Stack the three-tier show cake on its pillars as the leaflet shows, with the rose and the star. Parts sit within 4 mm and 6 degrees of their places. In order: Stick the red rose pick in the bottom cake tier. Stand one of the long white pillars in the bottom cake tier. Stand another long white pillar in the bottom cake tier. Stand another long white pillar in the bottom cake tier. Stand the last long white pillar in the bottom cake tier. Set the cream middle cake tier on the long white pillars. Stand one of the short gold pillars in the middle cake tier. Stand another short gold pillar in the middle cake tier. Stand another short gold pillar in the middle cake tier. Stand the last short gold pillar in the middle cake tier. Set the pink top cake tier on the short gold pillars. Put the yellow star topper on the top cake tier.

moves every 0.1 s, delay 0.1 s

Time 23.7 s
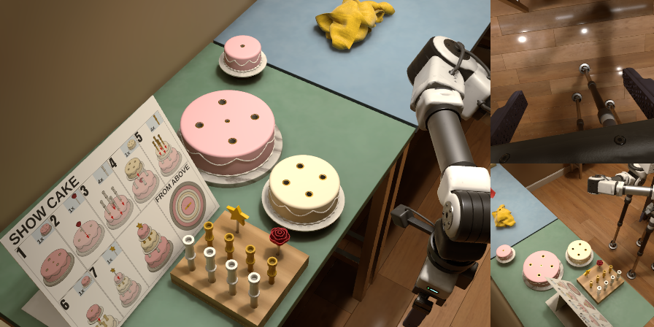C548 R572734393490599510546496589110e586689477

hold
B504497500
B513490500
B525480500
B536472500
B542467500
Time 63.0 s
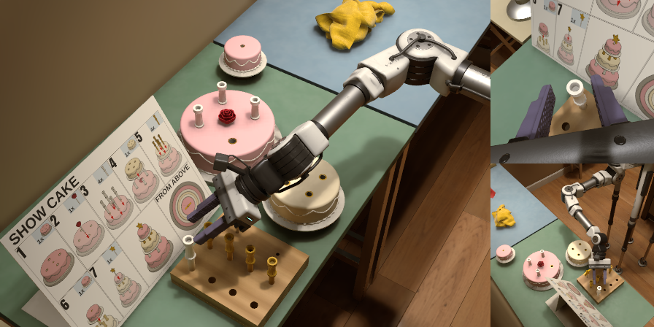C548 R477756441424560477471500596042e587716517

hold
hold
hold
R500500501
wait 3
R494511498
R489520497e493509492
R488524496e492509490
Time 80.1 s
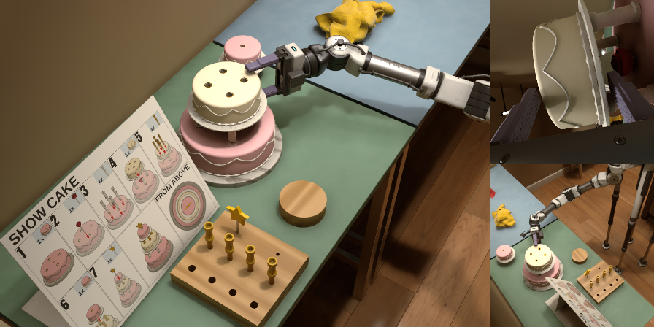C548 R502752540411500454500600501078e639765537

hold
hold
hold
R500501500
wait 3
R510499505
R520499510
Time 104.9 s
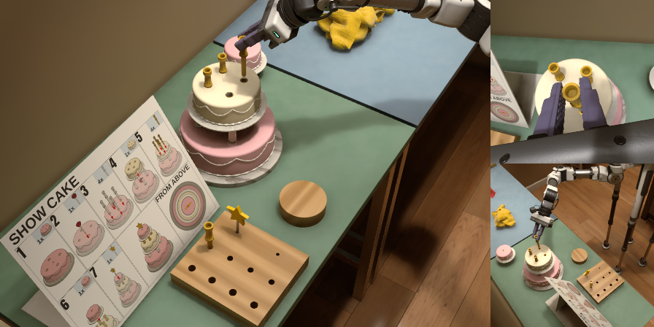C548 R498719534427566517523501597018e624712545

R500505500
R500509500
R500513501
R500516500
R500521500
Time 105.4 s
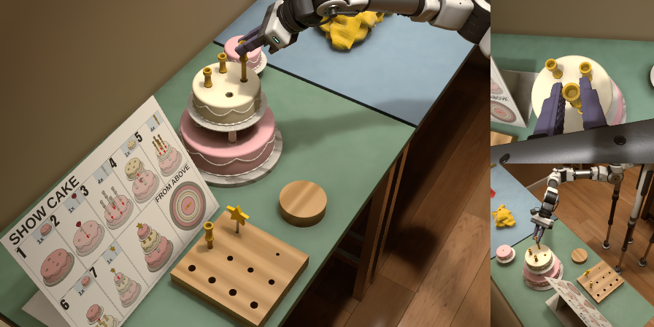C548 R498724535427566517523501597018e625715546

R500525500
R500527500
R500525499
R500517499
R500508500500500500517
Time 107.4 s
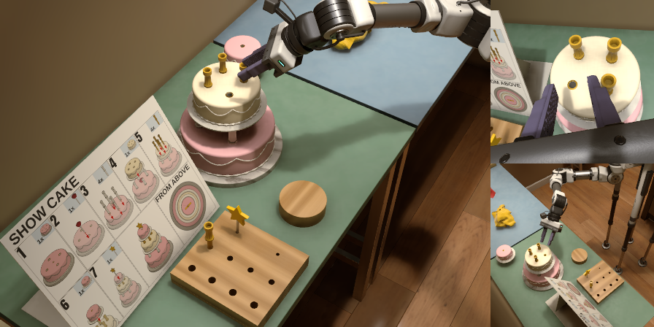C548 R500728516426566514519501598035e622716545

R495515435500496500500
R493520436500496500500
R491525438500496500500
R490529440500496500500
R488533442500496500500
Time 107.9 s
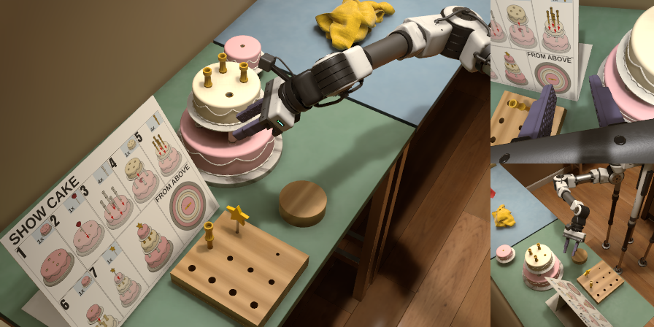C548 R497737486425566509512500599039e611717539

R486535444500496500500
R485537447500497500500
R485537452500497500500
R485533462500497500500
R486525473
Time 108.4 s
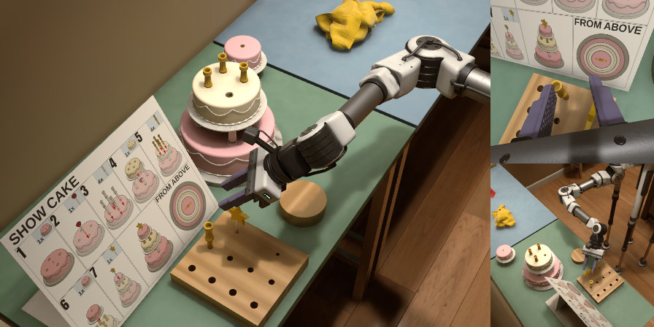C548 R489758457425566504506500600039e592727523

R491515486
R496506495
R498501500
hold
hold
hold
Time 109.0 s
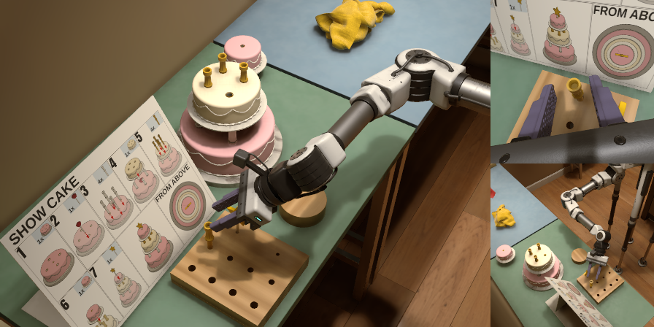C548 R486762453425566504506500600039e589730519

R495510500
R489519500
R487523500
R489519501500500500474
R494512501
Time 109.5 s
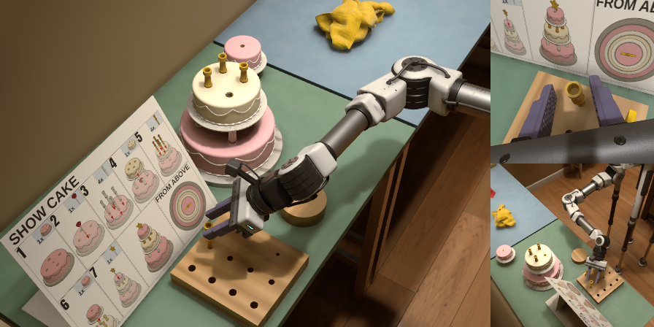C548 R481770453425566504505500600039e588734517

hold
R500501500
R500500500
hold
hold
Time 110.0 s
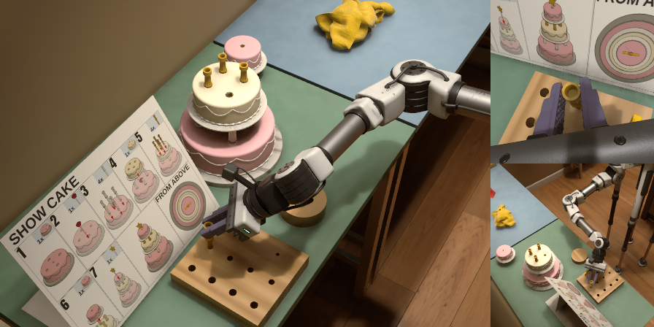C548 R481771453425566504506500600018e588734516

hold
R500500500500500500494
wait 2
R500488500
R500477500
R500473502
R500476507
R498470517500501500500
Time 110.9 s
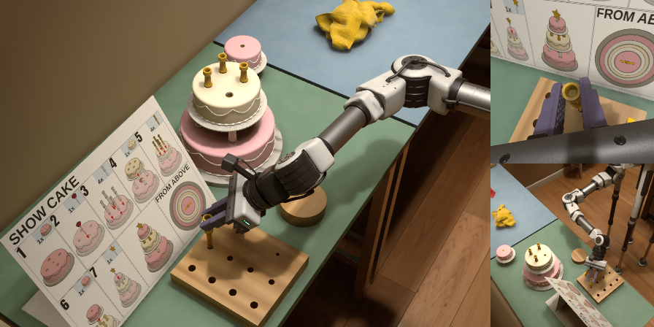C548 R481763454425566504505500600018e588729517

R498464527500502500500
R498457536500503500500
R498454541500503500500
R499453544500503500500
R501455546500503500500
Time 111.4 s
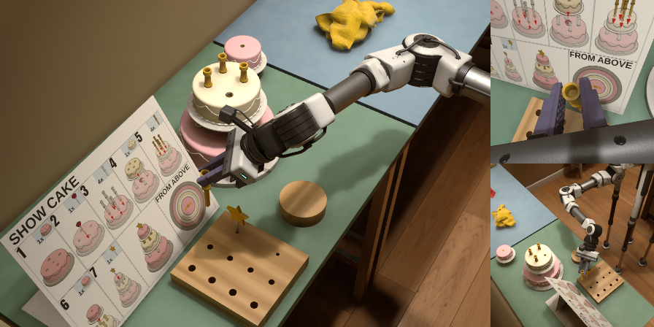C548 R480741471425566507509500600018e593718525

R503459550500504500500
R505463553500504500500
R509468555500504500500
R512474557500504500500
R516482558500505500500
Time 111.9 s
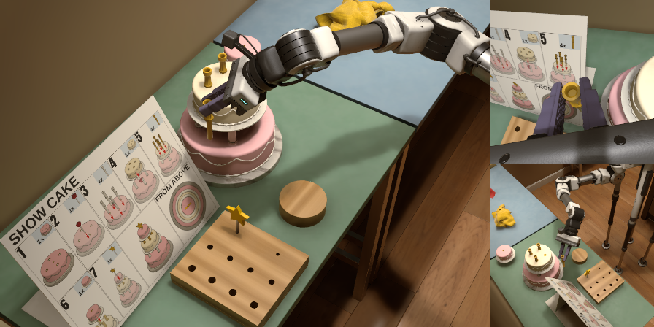C548 R483722498426566512516501599018e604710533

R518490556500505500500
R516498546
R512502534500502500500
R507504519500502500500
R503504507
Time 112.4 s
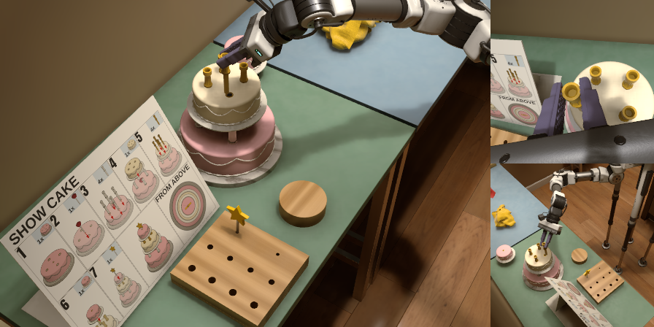C548 R490719522426566516522501598018e614711540

hold
hold
R500500500
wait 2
R500503500
R500508500
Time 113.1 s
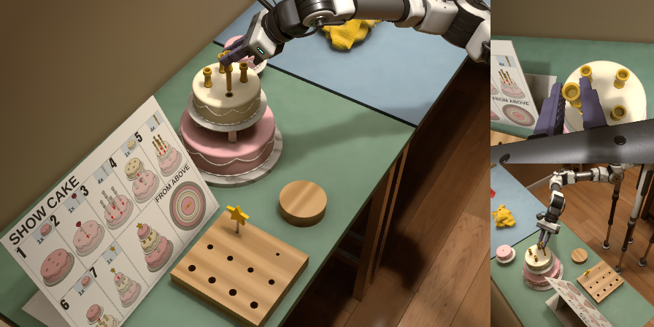C548 R490720523427566517523501597018e614712541

R500513500
R500516500
R500520499
R500525499
R500527499
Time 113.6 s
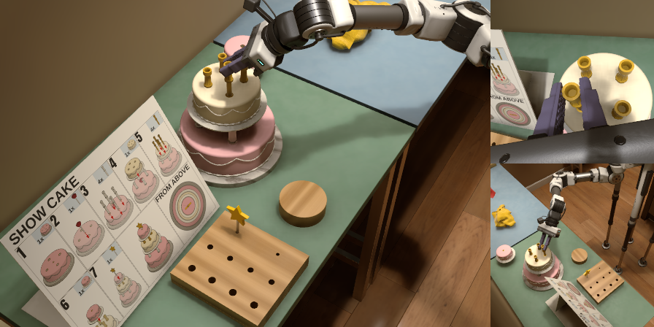C548 R490729523427566517523501597018e616717541

R500526500
R500517500
R500508500500500500517
hold
R501501500
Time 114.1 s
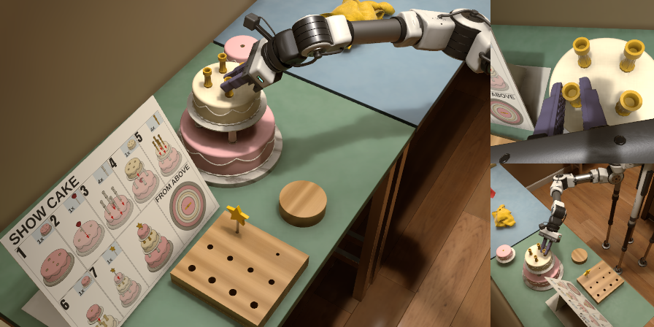C548 R490737523426566517523500597023e616721542

R500501500
hold
hold
hold
R502489500
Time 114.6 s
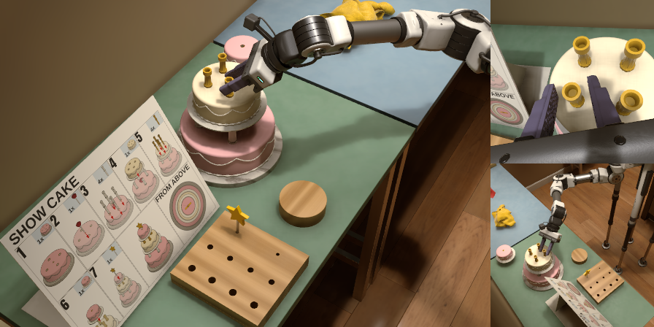C548 R490737523427566517523500597035e616721542

R504478500
R507476502499500501500
R511480506496501502500
R522485515491504505500
R532488524485506509524
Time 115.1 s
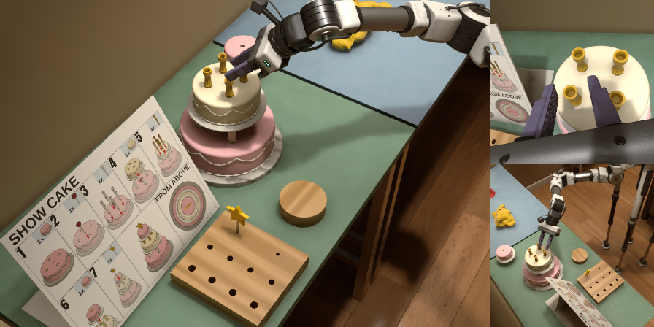C548 R496727526425564514525507597035e622719544

R536496532481507512500
R534505537479507513500
R529515539478508514500
R524521540478508514500
R519526540478508514500
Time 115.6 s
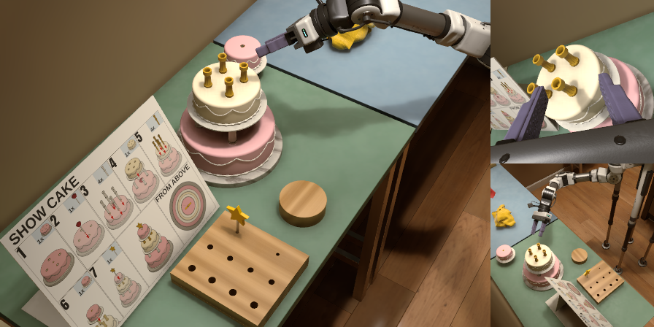C548 R513731545412548504530549582059e646742548

R515530542477508514500
R513534542477509513500
R512537542478509513500
R511538543479508514500
R510539544478508514500
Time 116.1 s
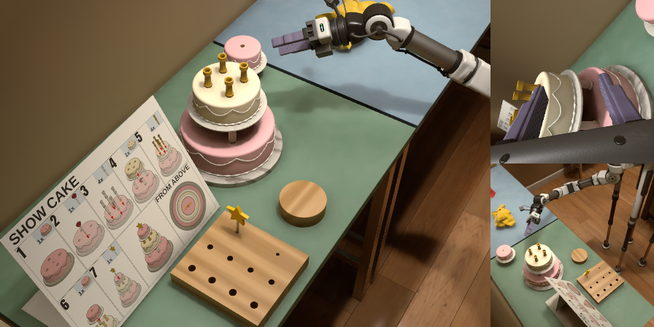C548 R520749568404526502524584550059e655767538

R510539544478509513500
R509539543478509513500
R508540543479508513500
R506541541480508513500
R502537533484506510500
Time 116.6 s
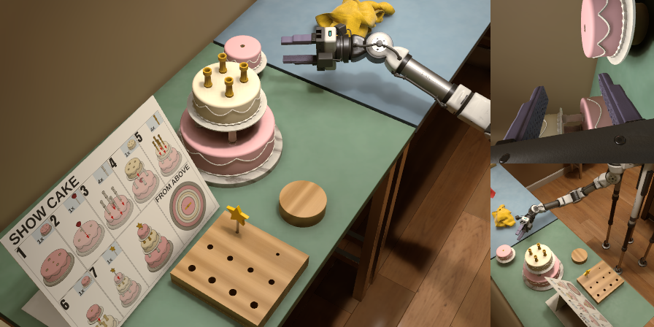C548 R524768589401507509508599514059e653779529

R498530522490504506500
R497517511495502503500
R497508504
R498502501500501500500
hold
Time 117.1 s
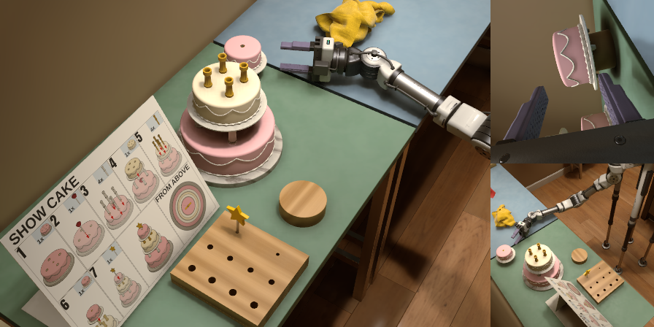C548 R523779597401500513500600500059e645782525

hold
hold
R488502503
R476504507
R471504506
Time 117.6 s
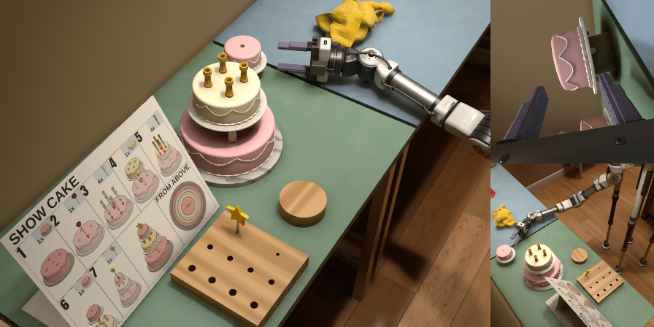C548 R518780598401500514500600500059e640779526

R476502505
R486500502
R495500501500500499460
R499500501500500499460
R500500500500500499460
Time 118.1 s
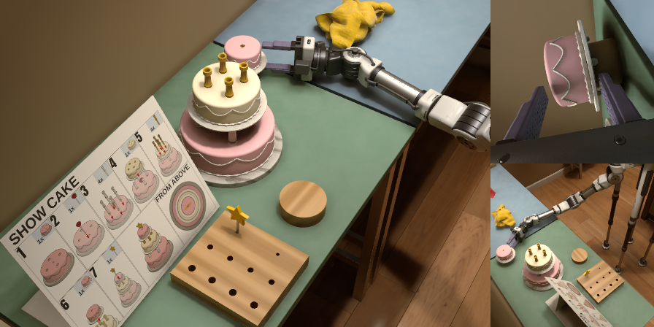C548 R511780600401500514500600500059e633775527

hold
R500501500500500498464
R499501500499500495500
R499501500499500493480
R499501500499500492500
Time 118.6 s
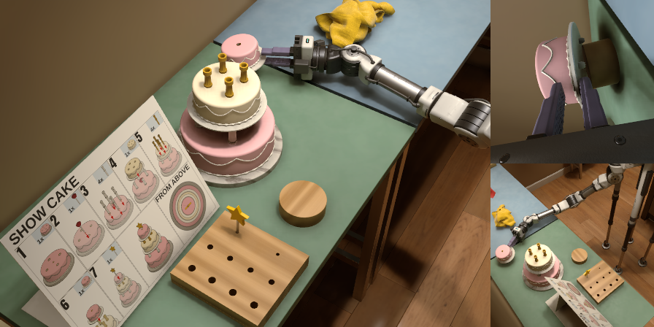C548 R511781600401507514507600499011e635774529

R500502501499500492500
R500501501499500495500
hold
hold
hold
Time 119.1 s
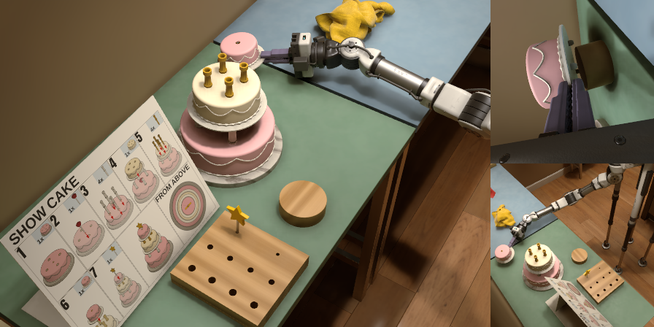C548 R511781600402515514515599498003e637771532

hold
hold
R501498500
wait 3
R499495500501500505500
R499491500502500510500
